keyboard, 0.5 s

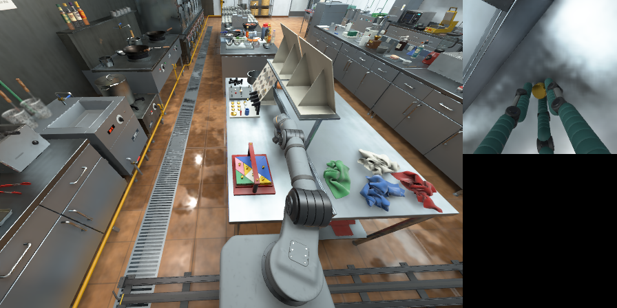R 376 791 777, 33 91 25, 8 24 -97, 28. Base. Camera 1636, 0 75 66, 100 0 0

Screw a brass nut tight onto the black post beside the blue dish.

> a48 r44 s21 q3 x14
